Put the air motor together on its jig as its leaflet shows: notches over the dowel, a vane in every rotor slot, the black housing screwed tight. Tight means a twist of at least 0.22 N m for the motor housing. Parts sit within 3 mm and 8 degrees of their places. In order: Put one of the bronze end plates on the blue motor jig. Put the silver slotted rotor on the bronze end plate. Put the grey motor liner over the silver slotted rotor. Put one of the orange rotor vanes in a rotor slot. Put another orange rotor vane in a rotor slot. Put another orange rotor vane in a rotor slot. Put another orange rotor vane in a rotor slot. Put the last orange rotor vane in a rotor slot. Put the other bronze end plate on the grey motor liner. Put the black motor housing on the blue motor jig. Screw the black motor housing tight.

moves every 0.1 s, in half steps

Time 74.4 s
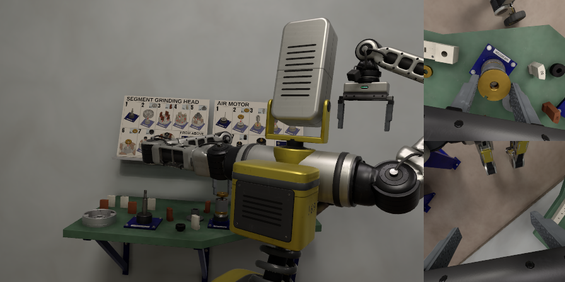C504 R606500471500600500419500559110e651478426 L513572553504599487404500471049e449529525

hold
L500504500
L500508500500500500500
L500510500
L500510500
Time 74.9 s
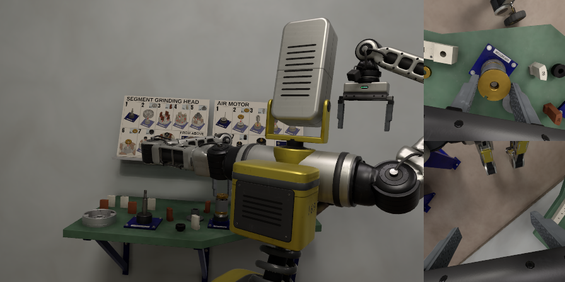C504 R606500471500600500419500559110e651478426 L513573553504599487404500471049e449529525

L500510500
L500510500
L500506500
L500504500
hold
hold
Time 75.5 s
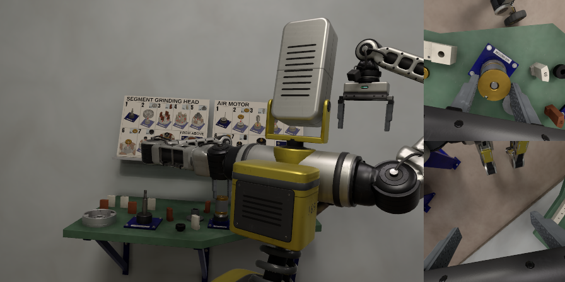C504 R606500471500600500419500559110e651478426 L513575553504599487404500471049e448529525

L500502500500500500511
hold
hold
hold
L500486500
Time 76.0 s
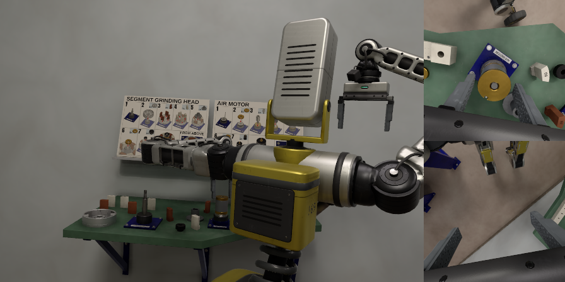C504 R606500471500600500419500559110e651479426 L513576553504599487404500471060e448529525

L503460500
L525456507503504500500
L563476518507508502500
L591494525508510504500
L600504528508510501500
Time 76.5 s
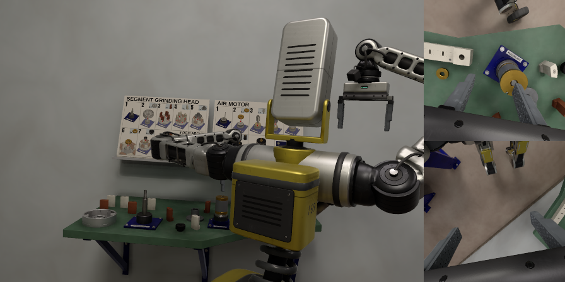C504 R606500471500600500419500559110e651478426 L525569556502600491403499475060e457525534

L600506528508510501518
L599506526508510501500e586472553
L602506527508510501500e592474547
L602504527510510500500e593476538
L600504528510510500500
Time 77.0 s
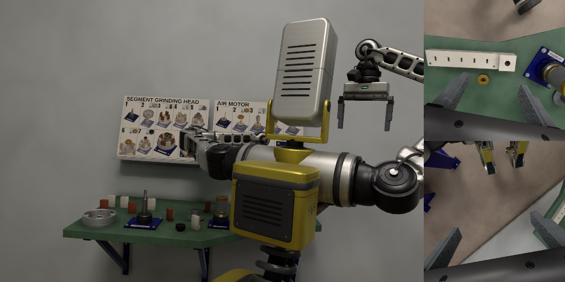C504 R606500471500600500419500559110e651479426 L552570564499600498401499485078e482518548

L600504528510508500500
L600506528509510498500
L600504528509510498500
L600504528510510500500
L600504528510510500500
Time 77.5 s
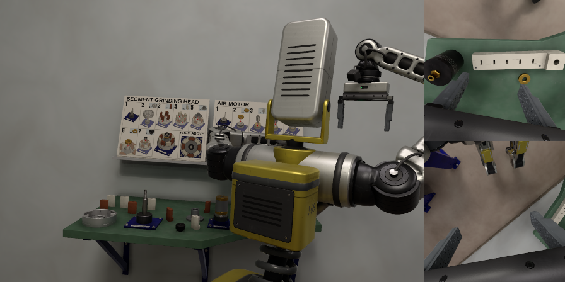C504 R606500471500600500419500559110e651479426 L579571571499600506400499493078e509516553

L600506528509510498500
L600504528509510498500
L583508526509508498500
L556514519507506500500
L528514514504504499500
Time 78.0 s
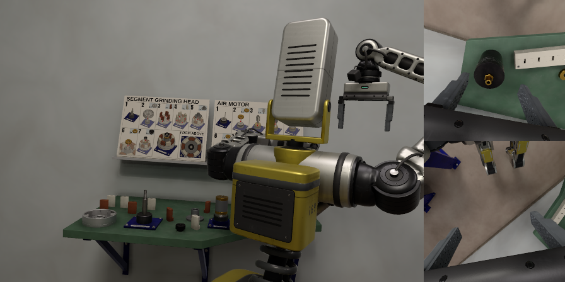C504 R606500471500600500419500559110e651479426 L602573577500599513400499501078e533518549

L510508507
L502502503502500499500
hold
hold
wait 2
L498498501
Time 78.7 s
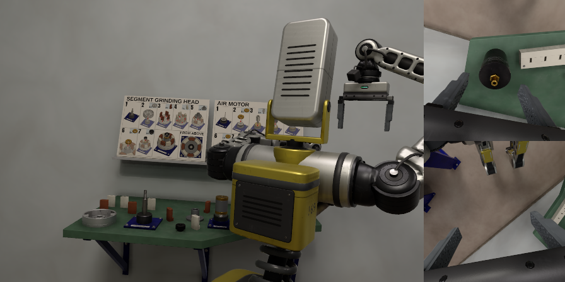C504 R606500471500600500419500559110e651479426 L603575578500599514400500502078e535519548

hold
hold
hold
L500522503
L499544506
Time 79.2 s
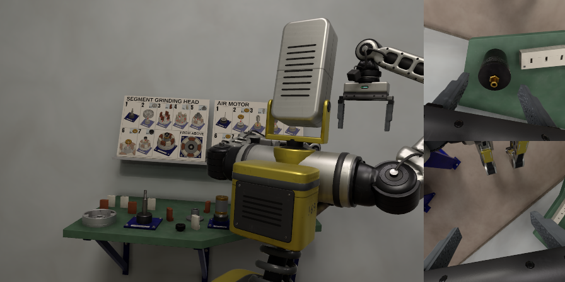C504 R606500471500600500419500559110e651479426 L603577579500599514400500502078e535519548

L499558508
L500558507
L501550504
L501538504
L500522503
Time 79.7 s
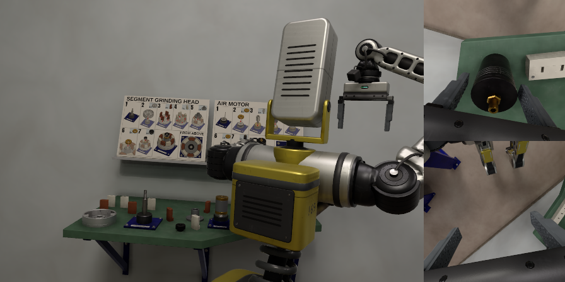C504 R606500471500600500419500559110e651479426 L603590580500599514400500502078e536526549

hold
hold
hold
L500500500500500500460
L500500500500500500460
L500500500500500500460
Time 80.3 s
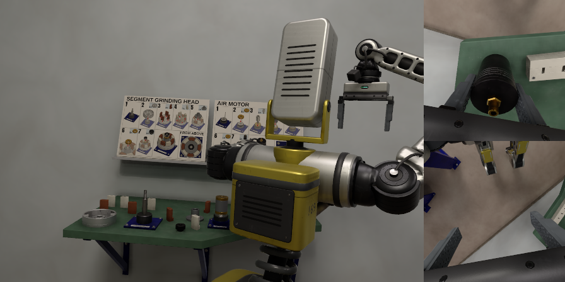C504 R606500471500600500419500559110e651479426 L603591580500599514400500502059e536527549

L500500500500500500490
L500484500500500500490
L500454497500500500490
L494424489500492500500
L481404481500480500500
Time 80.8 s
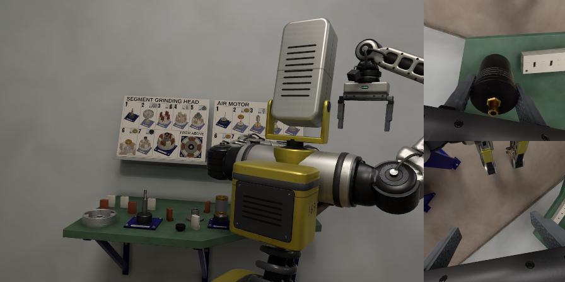C504 R606500471500600500419500559110e651479426 L602579579500599514400500498059e534523549

L462414478500458500500e464444504
L439444478500430500500
L422472478500412500500
L417484479500406500500
L417488479498404501500
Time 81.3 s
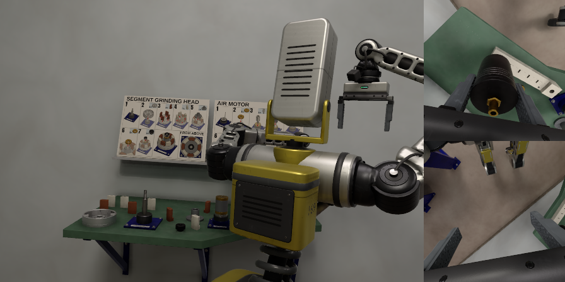C504 R606500471500600500419500559110e651479426 L584568573491599511426501433059e520513551

L419488478498404501500
L419488478500406500500
L419488478500406500500
L419490478498406501500e428492496
L421490476498406501500e424492491
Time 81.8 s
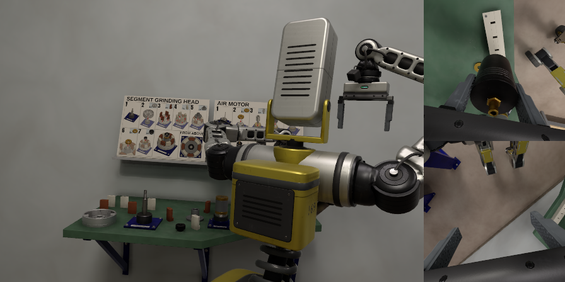C504 R606500471500600500419500559110e651478426 L563565567486599500504500400059e502511552

L422488475500404500500
L423488477500404500500
L423488477500406500500
L422490478498406501500
L425488479498406501500
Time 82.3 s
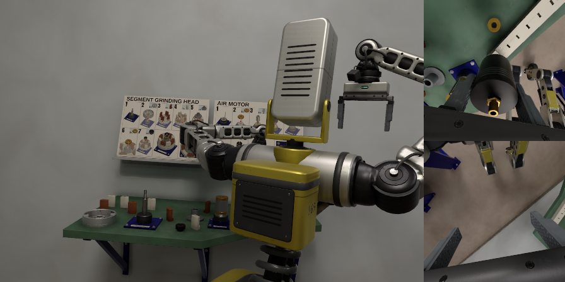C504 R606500471500600500419500559110e651478426 L542562560492599489580500441059e479513547

L426488480500406500500
L426488480500406500500
L425488479500406500500
L426488480500408500500
L427488482498408501500
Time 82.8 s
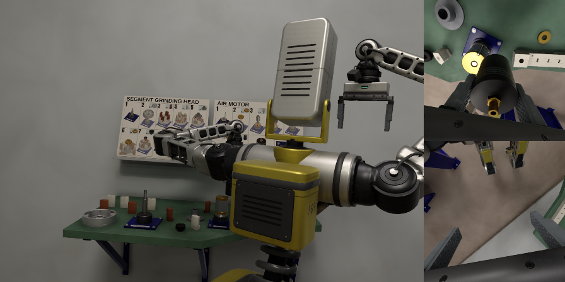C504 R606500471500600500419500559110e651478426 L521559555504599487597499524059e458522534

L437494485498420501500
L456504490500444500500
L476508495500468500500
hold
hold
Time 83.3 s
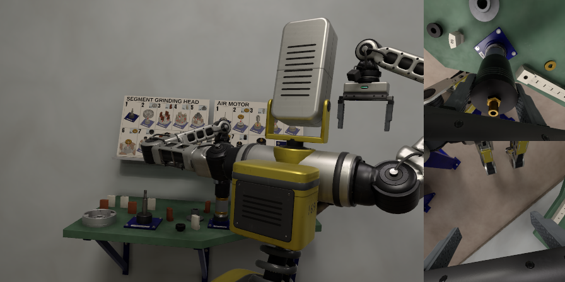C504 R606500471500600500419500559110e651478426 L513560553508599489582500557059e449528525

L500498500
hold
L500502500
L500506500
L500510500
L500512500
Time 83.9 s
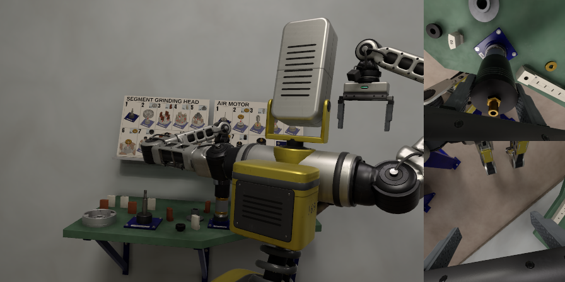C504 R606500471500600500419500559110e651478426 L513561553508599489582500557059e449528525

L502522499
L500534500
L500546500
L500552500
L500548500
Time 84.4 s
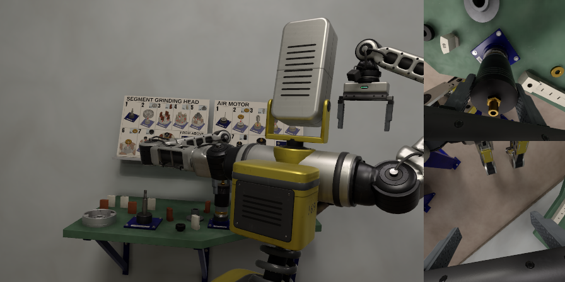C504 R606500471500600500419500559110e651478426 L513572553508599489582500557059e447530523

L500534500
L500522500
L500516500e500508497
L500514500e502508499
L500508500
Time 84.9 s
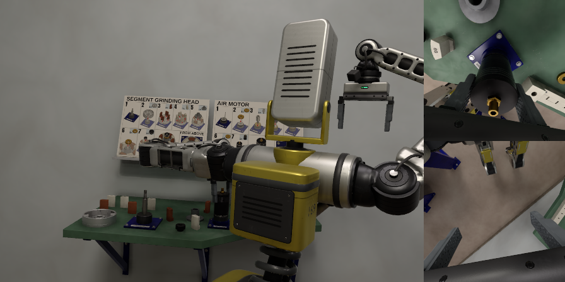C504 R606500471500600500419500559110e651479426 L513579553508599489582500557059e447532522

L500504500
L500504500
hold
L500504503
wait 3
L498504501500542500500
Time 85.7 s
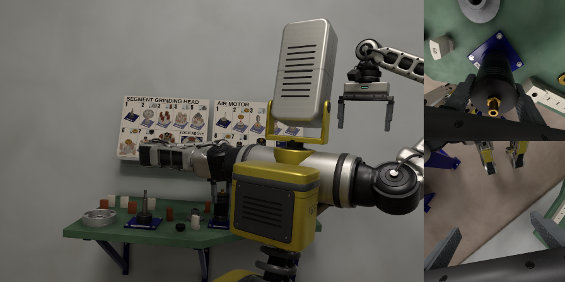C504 R606500471500600500419500559110e651479426 L513579553508599489582500557059e447531522

L498504501500586500500
L498504501500604500500
L498504501500606500500
L498504501500606500500
L498504501500606500500
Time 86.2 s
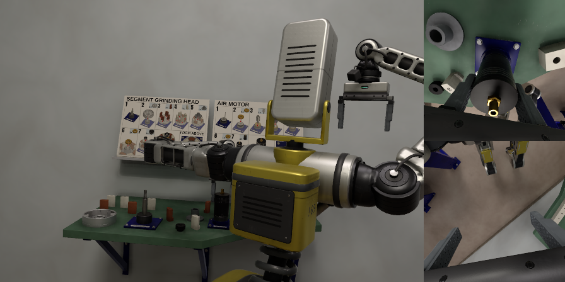C504 R606500471500600500419500559110e651479426 L513579553496599487596500472059e450529527

L498504501500606500500
L500504503500606500500
L500504503500606500500e504492505
L500504503500606500500
L500504503500604500500
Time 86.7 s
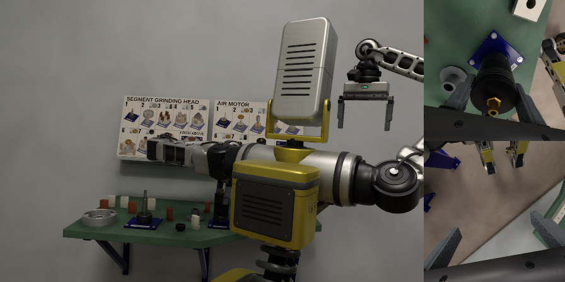C504 R606500471500600500419500559110e651478426 L512579553487599495530500405059e452527529

L500504503500604500500
L500504503500606500500
L500504503500606500500
L501504502500604500500
L501504502500604500500e485512479
